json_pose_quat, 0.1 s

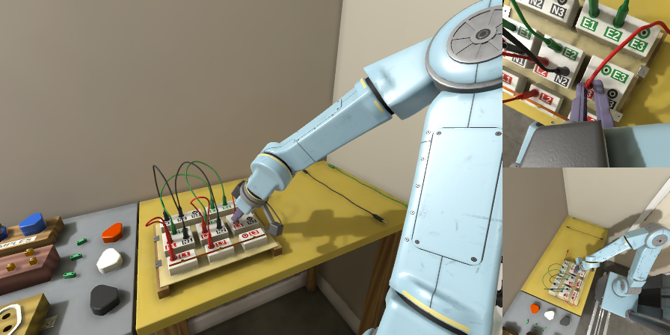R 468 52 72, 46 33 -83, 58 -82 -1, 10. Camera 0 198 426, 84 -35 -41, -39 -92 -4
{"arm": {"position": [0.468, 0.052, 0.072], "rotation": [0.091, -0.912, -0.288, -0.279], "gripper": 0.010}}

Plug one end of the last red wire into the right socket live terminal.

{"arm": {"position": [0.468, 0.051, 0.061], "rotation": [0.090, -0.912, -0.288, -0.277], "gripper": 0.000}}
